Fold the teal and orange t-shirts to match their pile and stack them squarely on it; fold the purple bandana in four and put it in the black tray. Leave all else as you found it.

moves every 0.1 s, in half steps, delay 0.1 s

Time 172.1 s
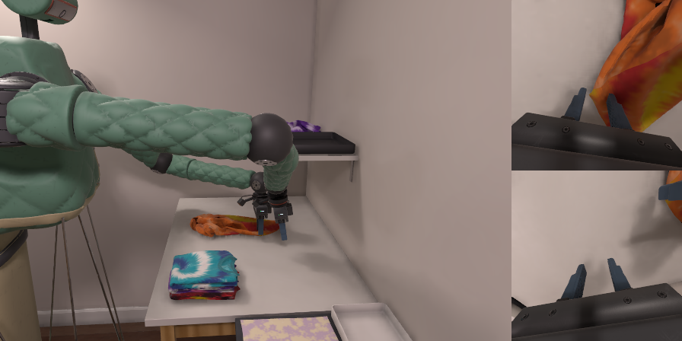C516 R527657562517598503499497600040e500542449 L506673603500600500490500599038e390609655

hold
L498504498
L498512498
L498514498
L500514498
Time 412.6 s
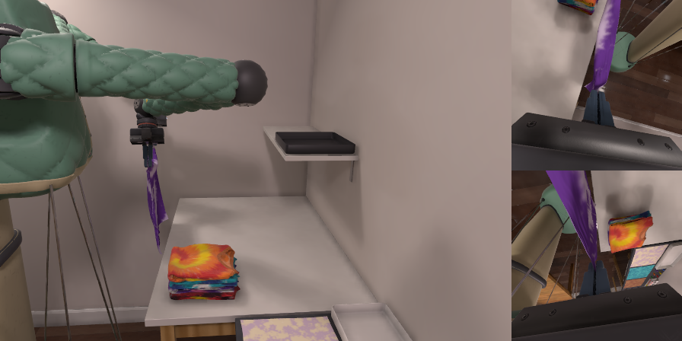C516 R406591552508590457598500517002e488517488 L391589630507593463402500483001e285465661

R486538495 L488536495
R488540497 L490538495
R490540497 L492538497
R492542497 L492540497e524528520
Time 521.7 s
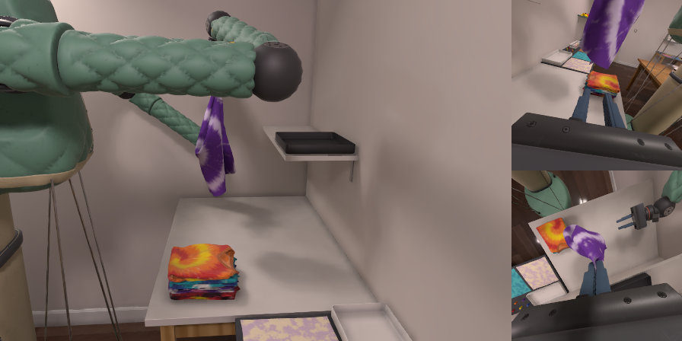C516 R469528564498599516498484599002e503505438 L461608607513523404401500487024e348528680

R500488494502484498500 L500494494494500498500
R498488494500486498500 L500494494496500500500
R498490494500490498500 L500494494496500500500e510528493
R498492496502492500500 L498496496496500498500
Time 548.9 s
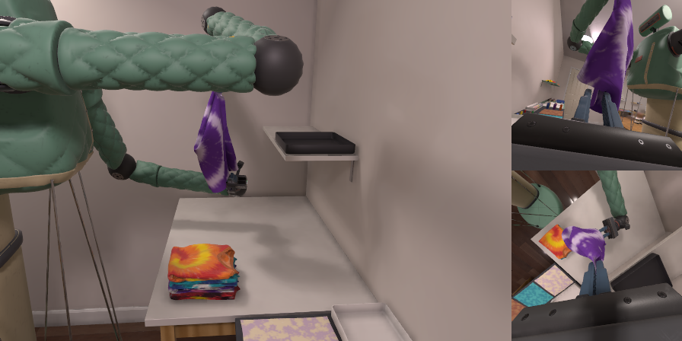C516 R469525564505599516531483594002e503502439 L474602577487450414401500515020e355609629

hold
hold
hold
hold
hold
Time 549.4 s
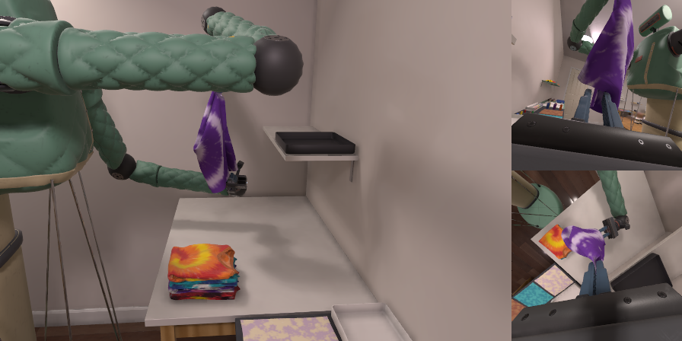C516 R469525564505599516531483594002e503502439 L474602577487450414401500515020e355609629

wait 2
L500498496500500500491
L502500496
hold
L500500496
hold
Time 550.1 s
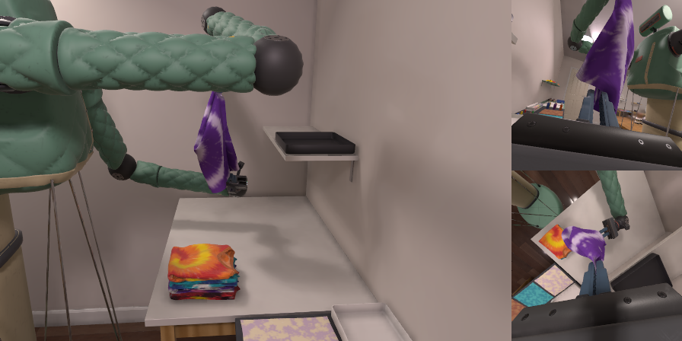C516 R469525564505599516531483594002e503502439 L474603577487450414401500515011e356609628

hold
L498496496
hold
hold
L498496498500500500494
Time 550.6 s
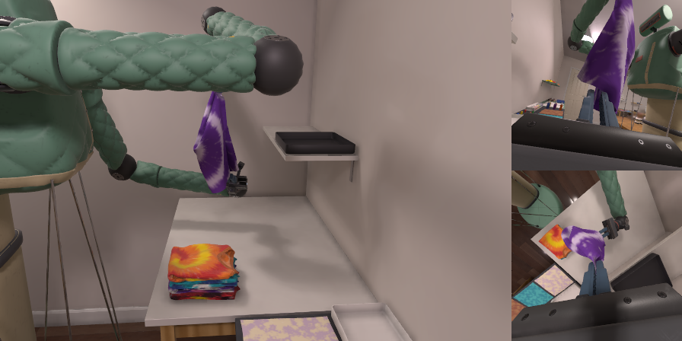C516 R469525564505599516531483594002e503502439 L474603576487450414401500515011e356609628

L498496498500500500494
hold
hold
hold
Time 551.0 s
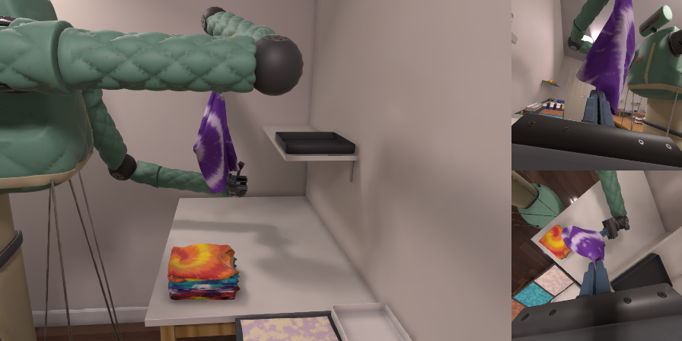C516 R469525564505599516531483594002e503502439 L474603576487450414401500515002e356609628

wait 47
R498498494502502500500 L496494502502500500500
R499500490504504502500 L495490510506498500500
R499502486506504506500 L493484517510498499500
R501504482507506508500 L492478523512498499500
R500506478507508508500 L490472529516498501500
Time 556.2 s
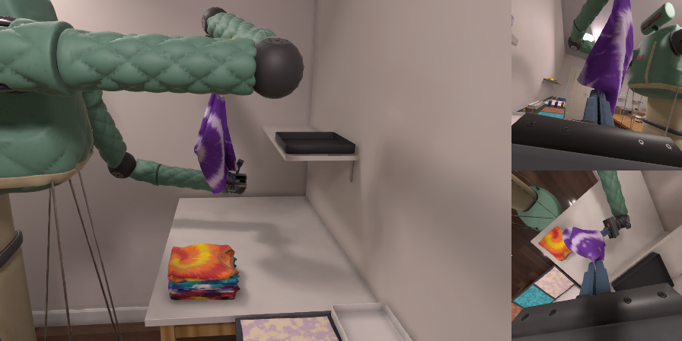C516 R469526562503598519534481592002e503506435 L473601579488454412401499514002e354606633

R500508478509508509500 L489468535520498500500
R500510480511508509500 L489466535520498500500
R500512480511510511500 L489464535520498498500
R499514482509510511500 L491464533518498499500
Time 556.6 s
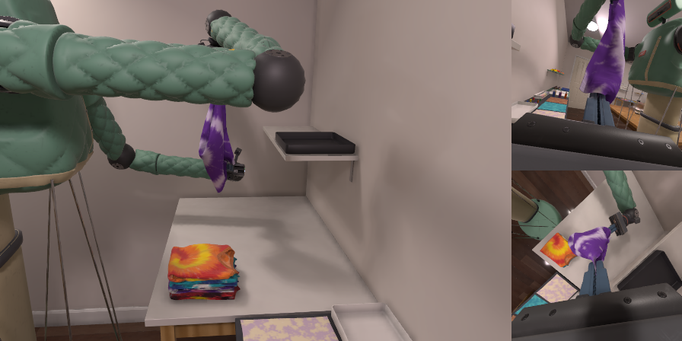C516 R470529558498597525541478588002e503513427 L471595587490467406401497512002e351597643

R501514484509510509500 L490462531520498500500
R501514486511510509500 L490462527520498500500
R499514486511510509500 L490460527518496501500
R497516488509510511500 L490462525518496501500
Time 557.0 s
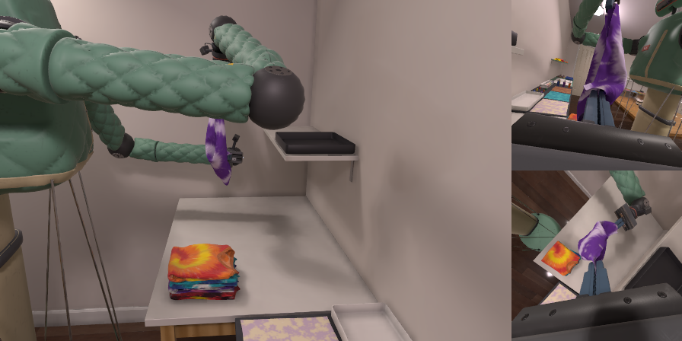C516 R471533555493594533550475583002e502520420 L470587594491481402401496510002e347586652

R497514490509510511500 L490462523520498498500
R499514490511508509500 L492462523520498498500
R499514490511508509500 L492462523520498500500
R499514490511510509500 L490464523518498501500
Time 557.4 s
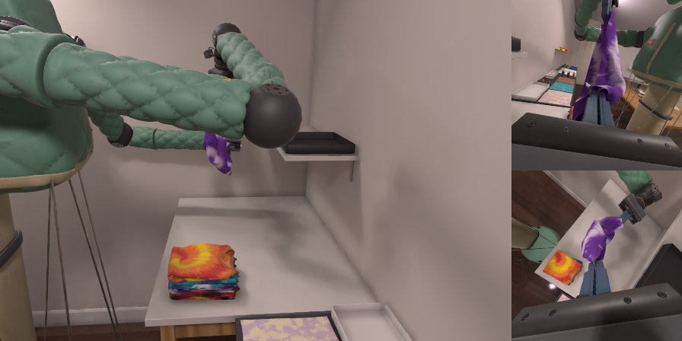C516 R471536554488591540557473578002e500528414 L468579600493496400400495507002e345575660

R499514492511510509500 L490462523518498501500
R498514494511510511500 L492462521520498500500
R498514494509510511500 L492462521520496500500
R498516496509510511500 L491460519520496498500
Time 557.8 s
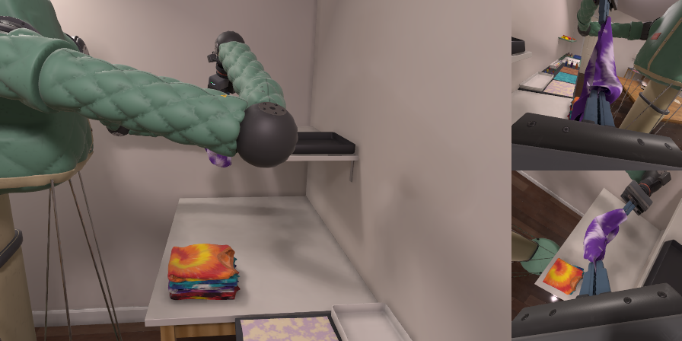C516 R471540553484587548565473571002e497536409 L467572605495510401400493504002e342564667

R498514496511510509500 L489460517520498498500
R498516498511510509500 L491462515520498500500
R498516498511510509500 L491462515520498500500
R498516498511510509500 L491460515520498500500
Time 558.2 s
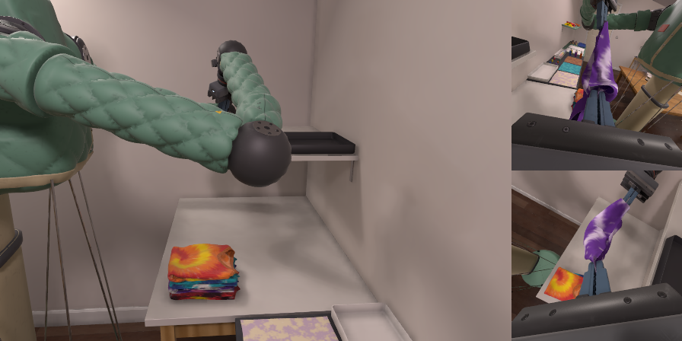C516 R471544553482582555572473564002e494544405 L465564609497525403400493501002e340551673

R498514500509508509500 L493462513518498499500
R496508500507504508500 L495474508512498499500
R498500498502502502500
hold
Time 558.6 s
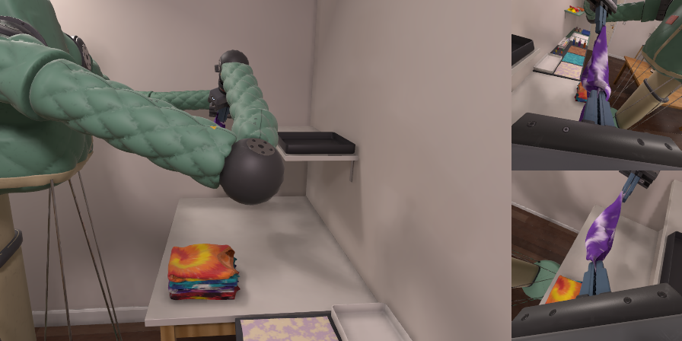C516 R471547553480577560576474559002e492548402 L465558612498535406400493499002e339543675

hold
hold
hold
R496506498504504504500 L494480500508498499500
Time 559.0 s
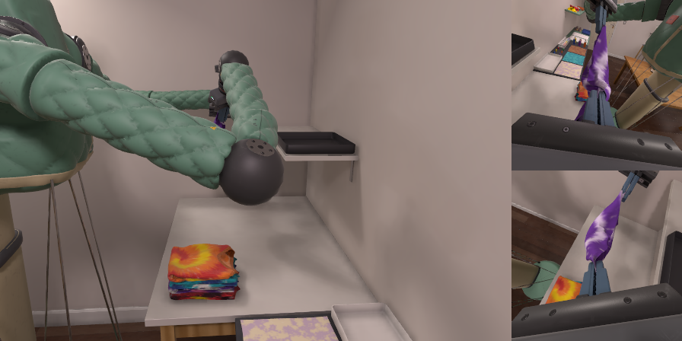C516 R471547553480578560576474559002e492548402 L465559612498535406400493499002e339544675

R496514500509508509500 L492466507516498501500
R496516502511510511500 L491460511520498500500
R496516504511510509500 L491460511520496500500
R496516506511510509500 L491458509520496500500
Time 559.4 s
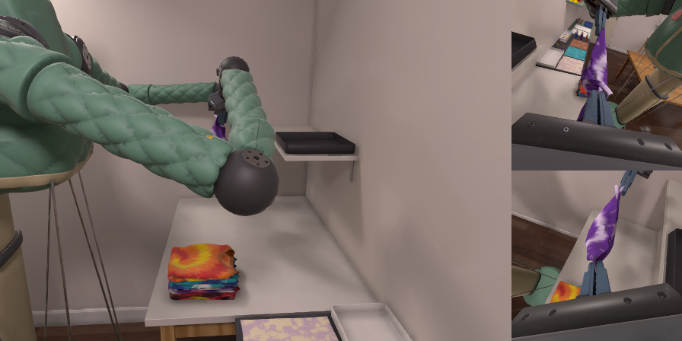C516 R470550554479573565581476553002e489555400 L464552614499546411400493497002e338532679

R496518506511510509500 L491460509520498498500
R497518508511510509500 L493460509518498499500
R497518510509510511500 L492460507518498501500
R497518510509510511500 L492458505520498500500
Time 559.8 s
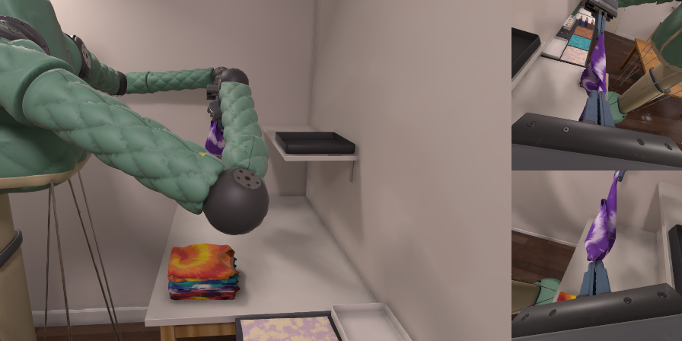C516 R470555556479566572586478545002e485563399 L463544616501558418400493494002e337522681

R495518510511510509500 L490458505520496500500
R495518510511510509500 L490458501520496500500
R495516512511510509500 L490458501520498498500
R495516514511510509500 L494460498518498499500
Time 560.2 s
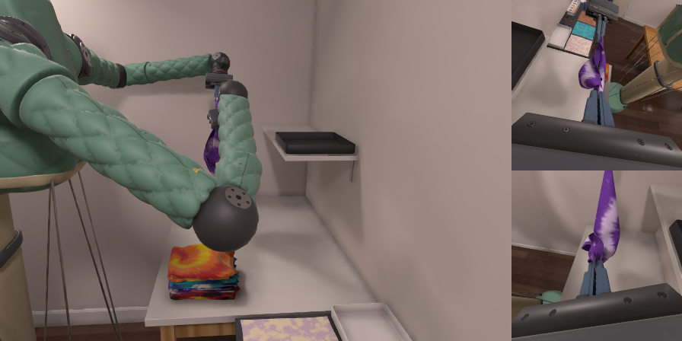C516 R470559559479559578591482538002e480571398 L462536617502570428401494491002e337515681

R495518516511510509500 L494460498520498500500
R495518518511510511500 L494460496520498500500
R496518520511510511500 L494460496518496501500
R494516521509510509500 L493460492518496499500
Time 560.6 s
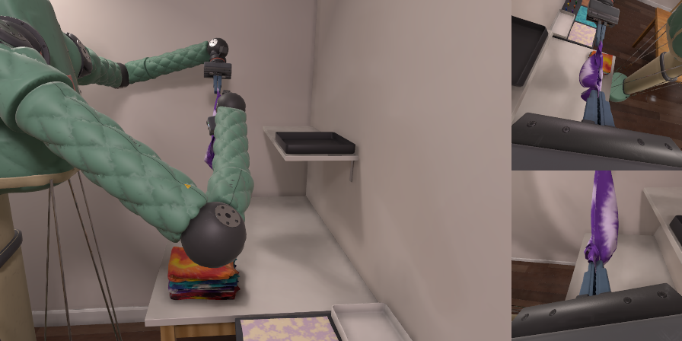C516 R469564564481551584595487530002e474580400 L461528617504579439401496488002e341517682

R492516521509510509500 L493460490520498498500
R492514523511510509500 L495460490520498500500
R494516525511510509500 L495460488520498500500
R494516527511510509500 L497462486520498500500
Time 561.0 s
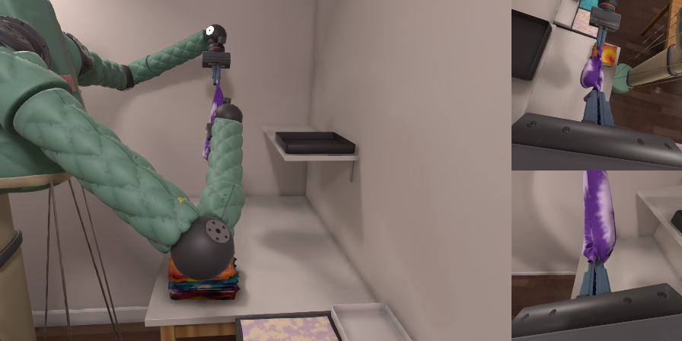C516 R468568569484544588597492522002e469588403 L461520616505587451401498486002e349520681

R492514527511508509500 L497464486518498501500
R492512523509508509500 L497468486516498501500
R493508519507508508500 L495472488514498499500e538502497
R495504514504506506500 L495480488512498499500e528492498
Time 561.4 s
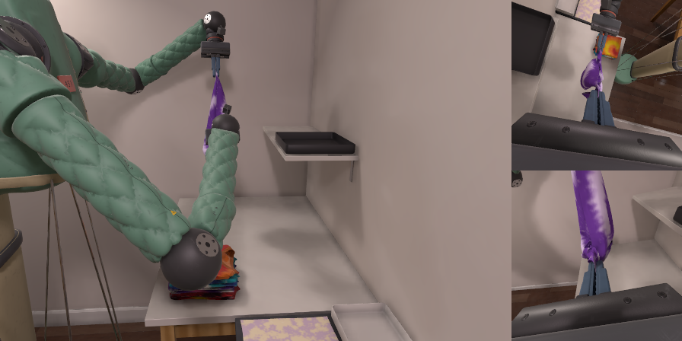C516 R467571575486537592599498516002e463595407 L461513614505593463401499484002e358521681

R495502510504504504500 L495484490508500499500e522492498
R496500504 L498490494
hold
hold
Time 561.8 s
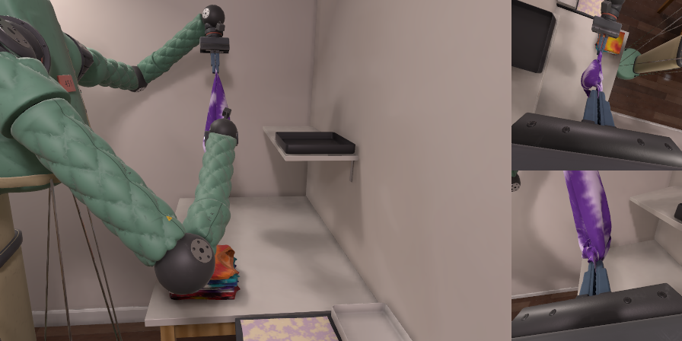C516 R467572578488534593599500513002e461597409 L460511613506594468401500484002e360519681

hold
hold
hold
hold
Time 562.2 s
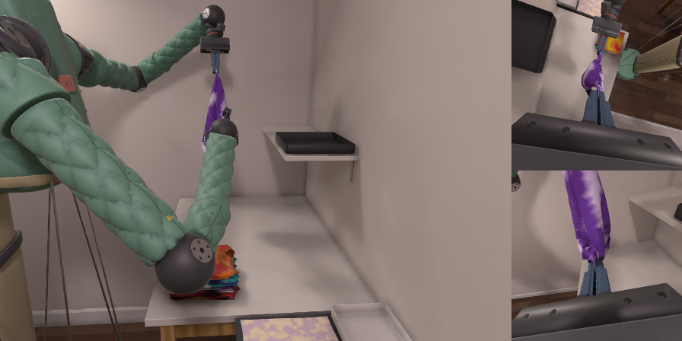C516 R467572578488534593599500513002e461597409 L461511613505594468401500484002e360519681

hold
R498496498500500500520
hold
R498498496
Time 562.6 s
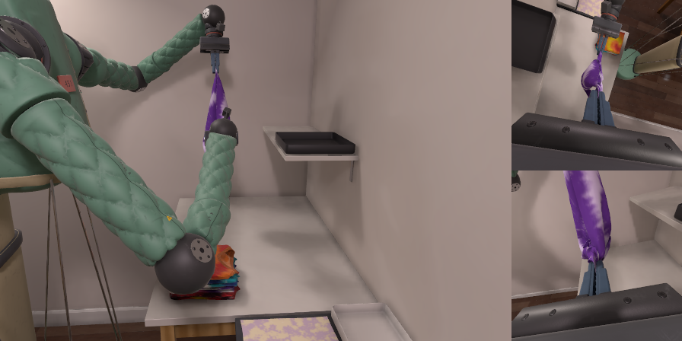C516 R467572578488535593599500513015e461597409 L461511613506594468401500484002e360519681

R498498496
hold
hold
hold
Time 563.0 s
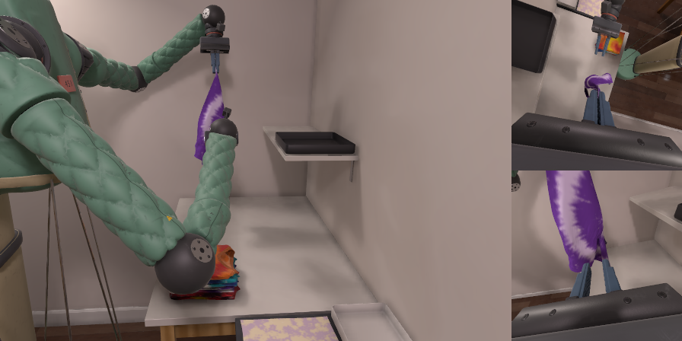C516 R467572578488535593599500513022e461597409 L461511613505594468401500484002e360519681

R497498492
R499498486502500500500
R500500480504500500500
R502504478504500502500
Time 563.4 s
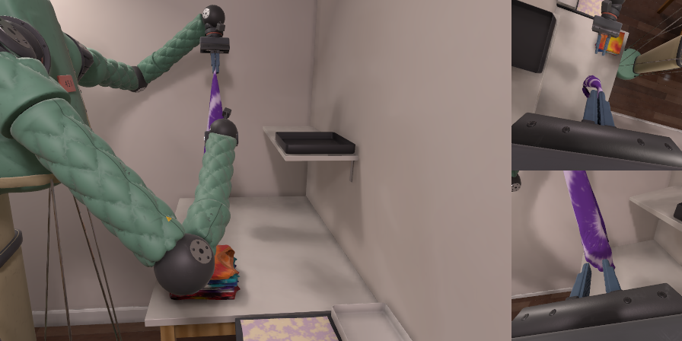C516 R467572576488534593599500513022e460597406 L461511613506594468401500484002e360519681

R502506478504500502500
R500510478506500502500
R501514484510500501500
R499514488512500501500
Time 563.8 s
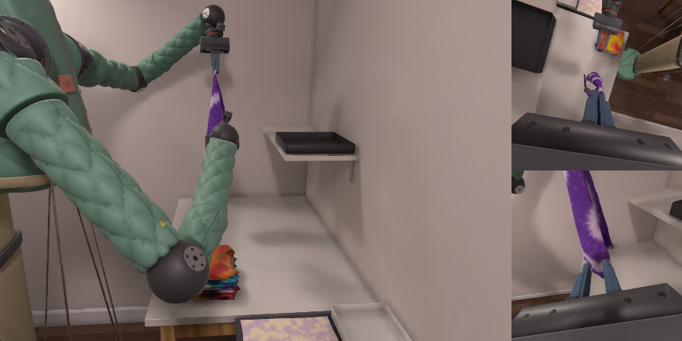C516 R468575572487530595599500513022e457599400 L461511613506594468401500484002e359519681

R497516492512500501500
R499520492510500501500
R499524492510500501500
R499526492512500501500
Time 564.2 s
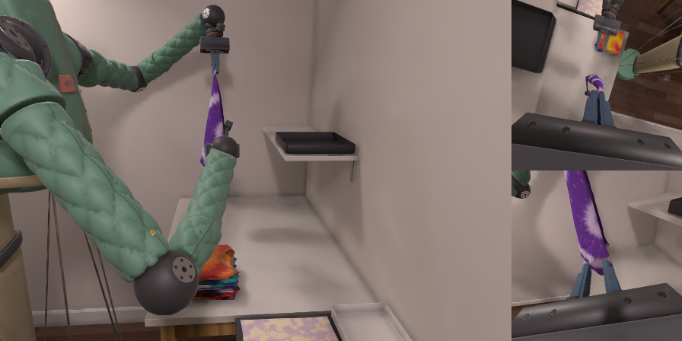C516 R468579570487522597599500513022e453602397 L460511613506594468401500484002e359519681

R498528494512500501500e487510491
R498530494512500501500e488508495
R498528496510500501500e486510499
R498526496508502501500e486512503
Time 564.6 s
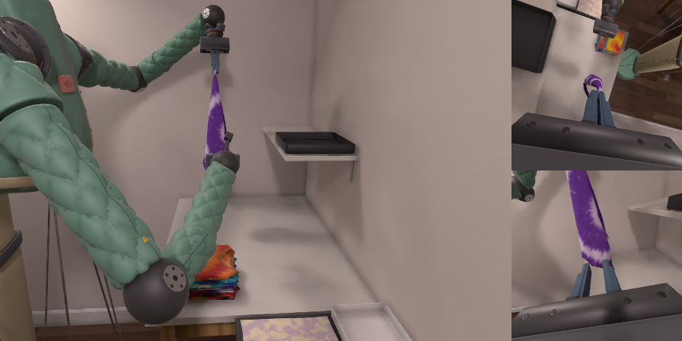C516 R468586570487513598599500514022e449604394 L461511613506594468401500484002e359519681

R498518496506502500500
R498512496504500500500
R498504498
hold
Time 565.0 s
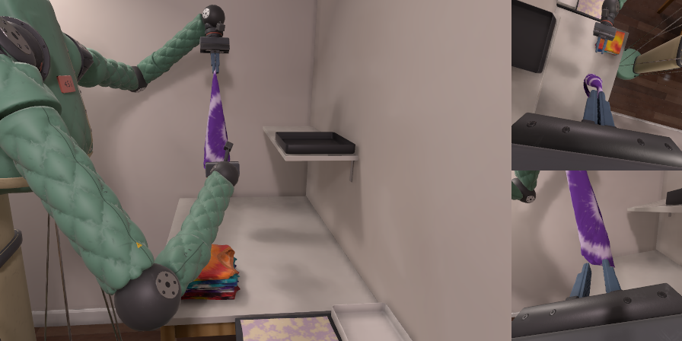C516 R468590570487509599599500513022e447606394 L460511613506594468401500484002e360520681

hold
hold
hold
hold
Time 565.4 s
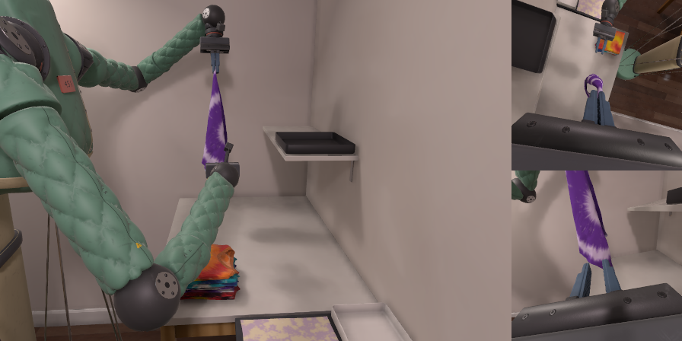C516 R468591570487509599599500513022e447606394 L461511613505594468401500484002e360520681

hold
hold
hold
hold
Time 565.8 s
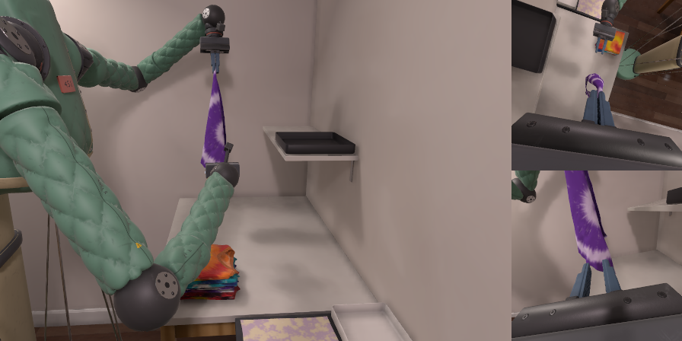C516 R468591570487509599599500513022e447606394 L461511613506594468401500484002e360520681

hold
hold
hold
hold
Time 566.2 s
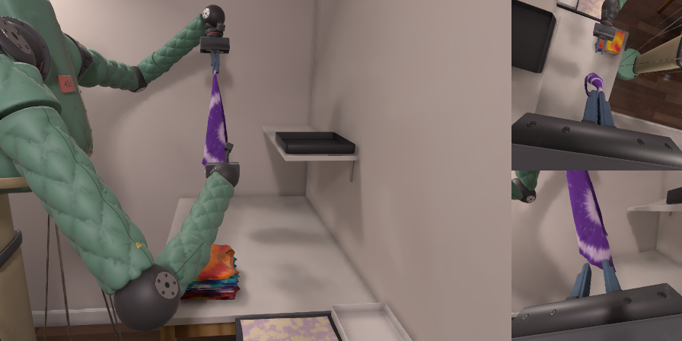C516 R468591570487509599599500513022e447606394 L461511613506594468401500484002e360520681

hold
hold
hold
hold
